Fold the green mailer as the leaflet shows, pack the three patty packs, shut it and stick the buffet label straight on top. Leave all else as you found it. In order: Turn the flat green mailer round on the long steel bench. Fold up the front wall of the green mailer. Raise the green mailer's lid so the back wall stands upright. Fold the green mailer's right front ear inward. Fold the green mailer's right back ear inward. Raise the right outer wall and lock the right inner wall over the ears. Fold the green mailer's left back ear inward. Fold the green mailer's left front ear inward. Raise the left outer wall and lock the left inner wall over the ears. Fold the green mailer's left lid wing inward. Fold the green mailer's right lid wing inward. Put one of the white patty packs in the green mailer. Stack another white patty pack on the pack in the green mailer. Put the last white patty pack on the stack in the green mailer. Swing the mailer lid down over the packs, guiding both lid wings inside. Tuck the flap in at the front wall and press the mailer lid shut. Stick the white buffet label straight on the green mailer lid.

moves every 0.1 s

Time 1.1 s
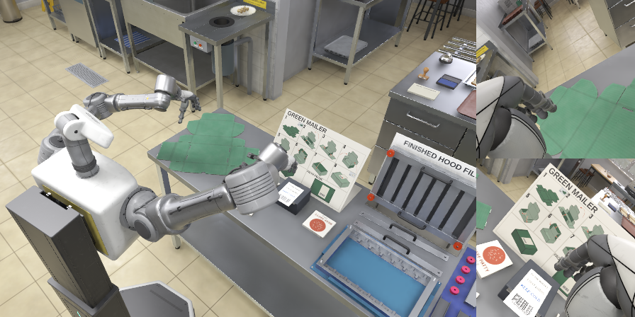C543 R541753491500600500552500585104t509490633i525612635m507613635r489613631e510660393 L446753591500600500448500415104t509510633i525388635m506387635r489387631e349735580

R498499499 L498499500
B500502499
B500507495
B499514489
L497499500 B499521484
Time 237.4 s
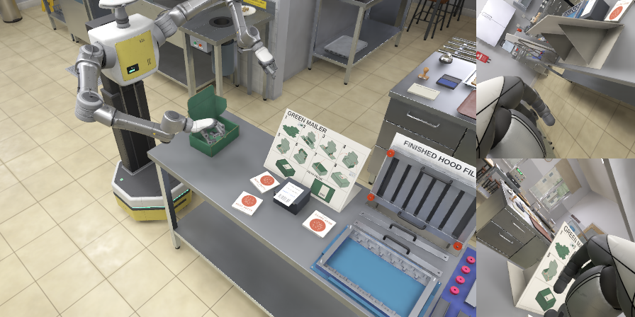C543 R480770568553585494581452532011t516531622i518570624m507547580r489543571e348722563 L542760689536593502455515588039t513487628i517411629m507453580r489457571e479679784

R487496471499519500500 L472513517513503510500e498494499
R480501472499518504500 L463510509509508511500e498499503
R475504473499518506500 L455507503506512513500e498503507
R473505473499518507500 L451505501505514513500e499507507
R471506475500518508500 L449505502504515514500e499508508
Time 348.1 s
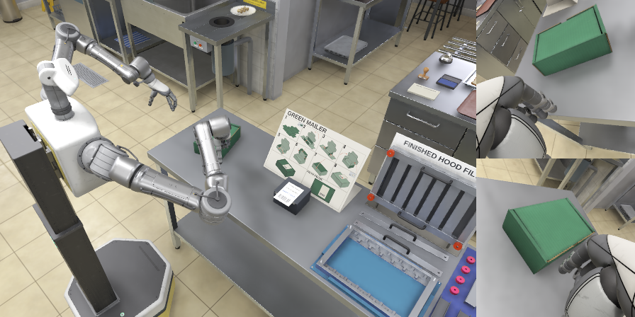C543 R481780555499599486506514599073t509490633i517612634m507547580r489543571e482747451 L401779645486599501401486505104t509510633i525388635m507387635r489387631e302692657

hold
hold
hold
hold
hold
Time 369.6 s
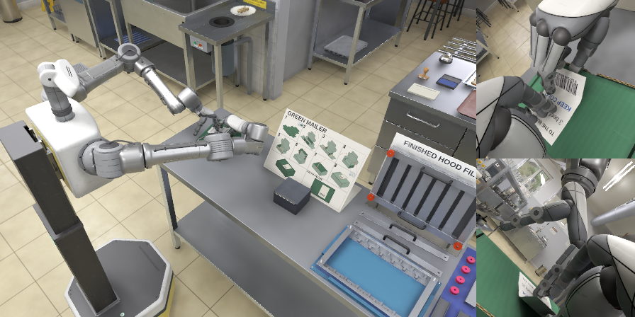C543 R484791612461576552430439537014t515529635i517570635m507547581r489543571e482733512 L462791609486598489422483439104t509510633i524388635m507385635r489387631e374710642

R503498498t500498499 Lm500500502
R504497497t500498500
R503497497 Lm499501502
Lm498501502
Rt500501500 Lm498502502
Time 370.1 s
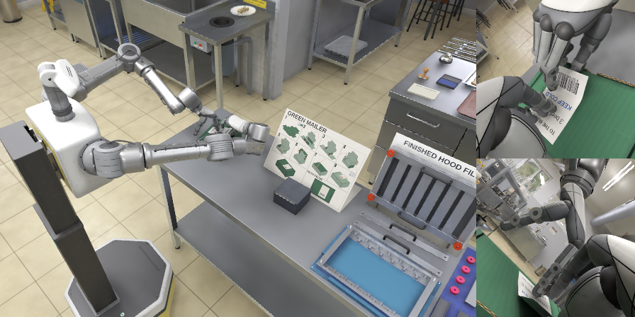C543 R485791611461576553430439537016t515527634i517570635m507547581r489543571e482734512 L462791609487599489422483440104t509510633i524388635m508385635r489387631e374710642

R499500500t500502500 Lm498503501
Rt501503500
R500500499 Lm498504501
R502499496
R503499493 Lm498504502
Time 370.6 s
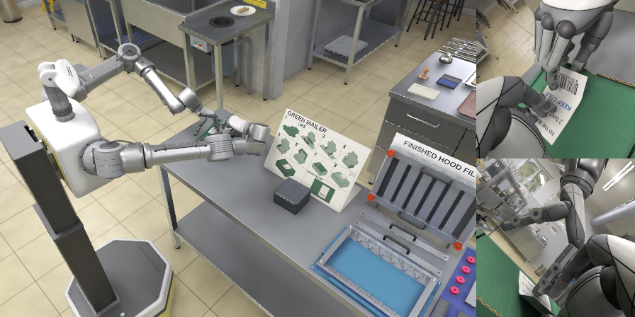C543 R486791611461576553430439537013t515530634i517570635m507547581r489543571e483734512 L462791609487599489422483440104t509510633i524388635m507385635r489387631e374710642

R504499493 Lm498505502
R501497489
R495493482e507484483
R491488474e511479473 L497504500m498506502
R489485467e511477466 L501498500
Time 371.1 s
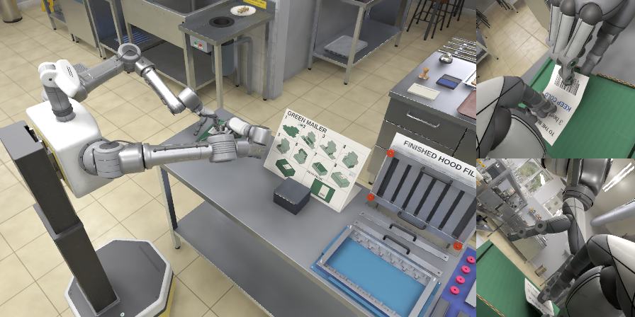C543 R486788603462576553430439537012t515530634i517570635m507547581r489543571e486727503 L462791609486598489422483440104t509510633i524388635m507386635r489387631e374710642

R489483461t499496500i499505500e510480460 L505494499498500503500m498506502
R488482456t499492500i500508500e507478456 L509492497
R487481451t499490500i500511500 L511492494m501499500
R487481449t498489500i500511500 L512496493m502496499
R488481450t498489500i499511500 L510501494
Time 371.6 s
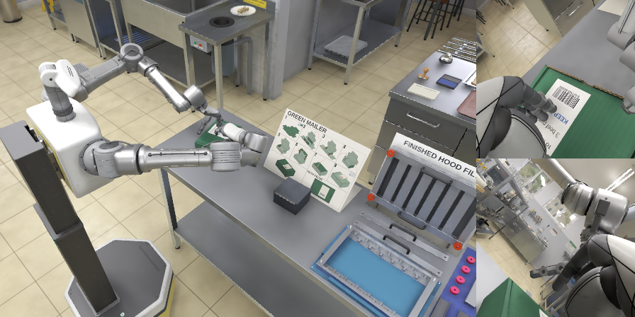C543 R481780580462576553430439537028t514520634i516582635m507547581r489543571e490715477 L467789607484598487422479440104t509510633i524388635m506390637r489387631e378708638

R488482451t498489500i500511500 L507505496m501498499
R488482451t499492500i500508500 L503508498
R487481451t499495500e490481458 L500510499
R489485461i500502500 L499509499
R494492480
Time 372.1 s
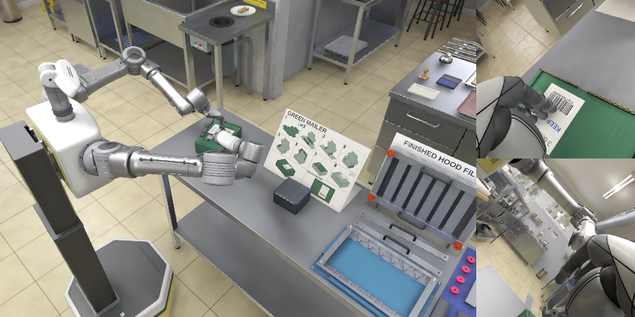C543 R475771556462576553430439537046t512508634i516593635m507547581r489543571e486705454 L470791606485598488422481440104t509510633i524388635m506388635r489387631e380711636

L499503500m501498501
L501497500m501499501e503497497
R500501501 L505492497e507494493
L508490493m501498500
L510492491
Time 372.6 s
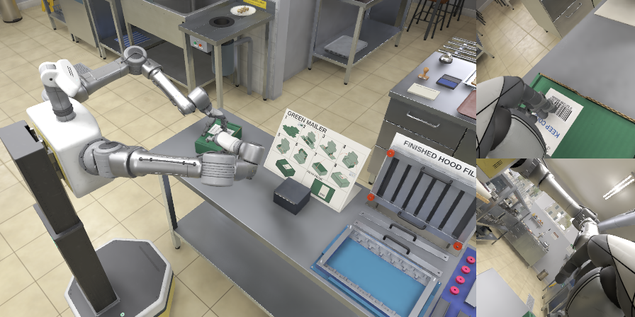C543 R476771555461576553430439537046t512508634i516593635m507547581r489543571e485705453 L473789605484598488423480440104t509510633i524388635m507387636r489387631e382709634

L511498492
L510504495m500501500
L506507498
L502509498
L500510499
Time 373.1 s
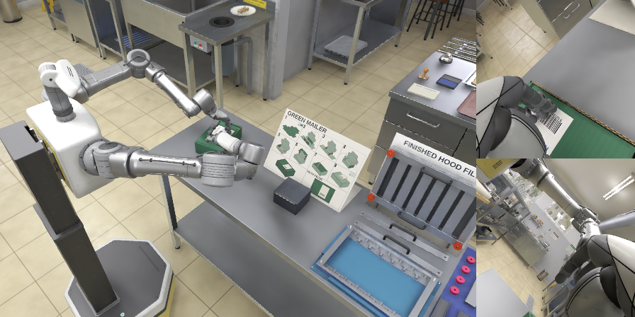C543 R476771555461576553430439537046t512508634i516593635m507547581r489543571e485705453 L477791602484598487423479440104t509510633i524388635m507388635r489387631e386712630

L498509499m500499500
L498508499
L498507499
hold
Lm501497501
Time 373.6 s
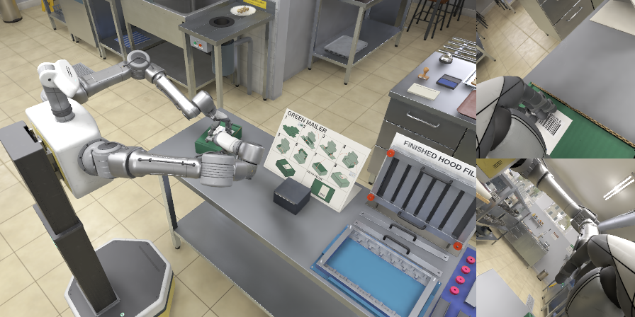C543 R475771554461576553430439537046t512508634i516593635m507547581r489543571e486705453 L478792602485598489422482440104t509510633i524388635m506389634r489387631e387713630

hold
L497505499m501496502
L496498500m501495502
L494490502
L489483505m501496500e493486506
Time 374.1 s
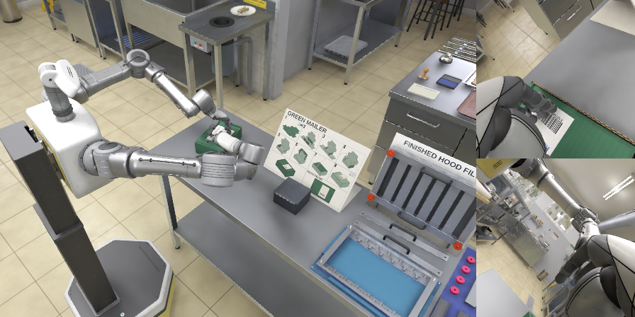C543 R476771555461576553430439537046t512508634i516593635m507547581r489543571e485705453 L477790602484598488422480440104t509510633i524388635m507385636r489387631e386712631

L483477508m500501499
L472476511m500502499
L463478514
L458480517m500501500
L457481518
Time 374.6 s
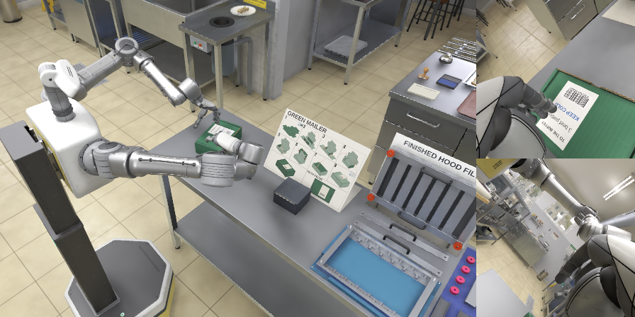C543 R475771555461576553430439537046t512508634i516593635m507547581r489543571e485705453 L461779609485598488422480440104t509510633i524388635m507387635r489387631e373702641

L457482518e464484521
L456482517e462483519
L455482517e460484518
L455481518
L456481518
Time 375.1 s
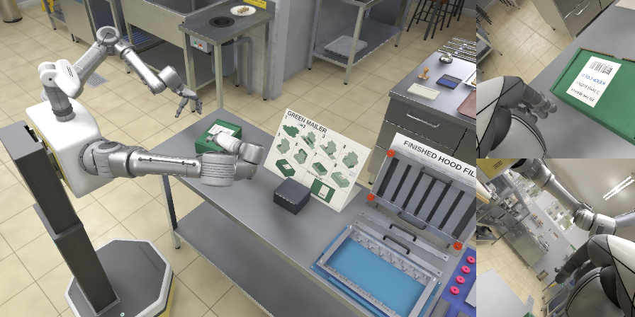C543 R476771554461576553430439537046t512508634i516593635m507547581r489543571e485705453 L441771617485598488422480440104t509510633i524388635m507387635r489387631e352694651

L458483517
L473489511
L489496504
hold
hold
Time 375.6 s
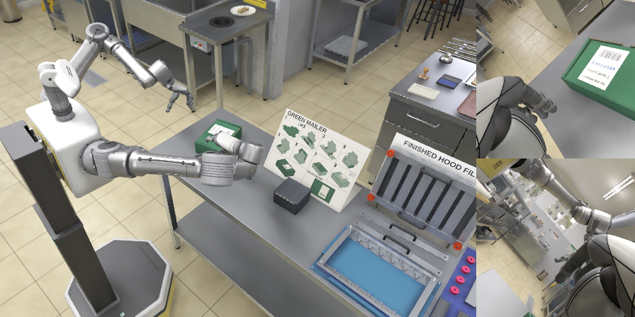C543 R476771555461576553430439537046t512508634i516593635m507547581r489543571e485705453 L430766621484598487422479440104t509510633i524388635m507387635r489387631e340691655

L499499500
hold
hold
hold
hold
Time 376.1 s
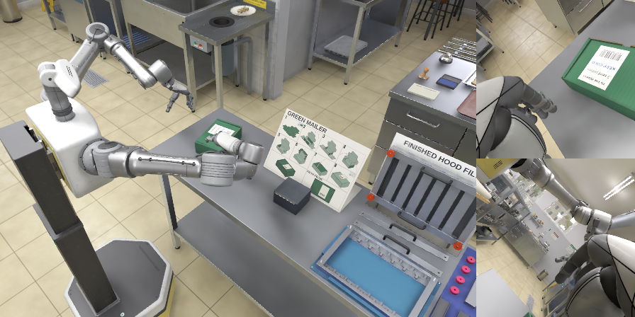C543 R476771555461576553430439537046t512508634i516593635m507547581r489543571e485705453 L429766622484598487423479440104t509510633i524388635m507387635r489387631e340691654

hold
hold
hold
hold
hold
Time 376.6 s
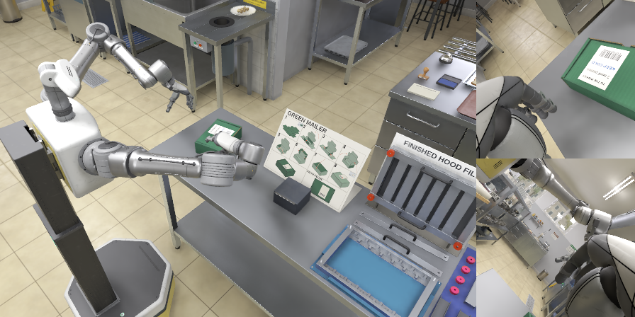C543 R476771555461576553430439537046t512508634i516593635m507547581r489543571e485705453 L430766621484598487423479440104t509510633i524388635m507387635r489387631e340691654

done
